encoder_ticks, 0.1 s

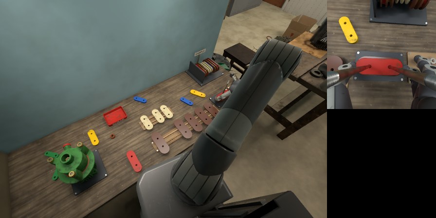R joints 62 54 0 86 31 45 -28, 473 -534 54, 45 6 -89, 17 -98 2, 125, tips 0 -80 175, 30 95 176, 0 68 177, -30 95 176. Torso joints 794. Base. Head -23 55. Camera 7 128 852, 53 -22 -82, -39 -92 0
2758,2664,2049,3021,2401,2560,1730,125,0,-80,175,30,95,176,0,68,177,-30,95,176,794,0,0,2048,1788,2673

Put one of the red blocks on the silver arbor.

2760,2667,2052,3021,2405,2556,1727,110,0,-70,178,30,95,176,0,51,178,-30,95,176,794,0,0,2048,1788,2673
